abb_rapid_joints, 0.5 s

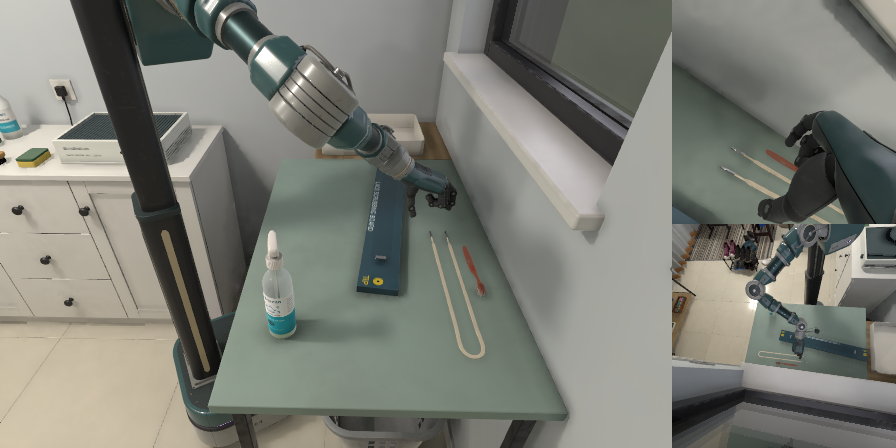R joints 29 68 -71 103 -1 -56 104, 482 -374 105, 17 -10 -98, 85 -50 20, 47, tips 15 2 124, 15 84 119, 6 43 75, -10 40 66, -21 39 60. Torso joints 894. Base. Camera -90 -982 638, 37 72 -58, 89 -46 -1
MoveAbsJ [28.9,68.1,-70.8,103.2,-0.6,-56.2,104.1], vmax, fine, tool0;
g_MoveTo 47.3;
Set_thumb [15.3,1.6,124.2];
Set_index [15.2,84.3,119.0];
Set_middle [6.1,43.4,74.7];
Set_ring [-9.7,39.9,66.3];
Set_little [-21.3,38.6,59.8];
Set_torso [894.3];
Set_base [0.0,0.0,0.0];

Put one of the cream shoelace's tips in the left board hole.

MoveAbsJ [34.9,63.9,-71.8,91.5,20.5,-48.7,88.0], vmax, fine, tool0;
g_MoveTo 16.6;
Set_thumb [16.9,24.5,106.3];
Set_index [17.1,66.6,107.6];
Set_middle [6.1,43.4,74.6];
Set_ring [-9.8,39.9,66.2];
Set_little [-20.7,38.5,60.3];
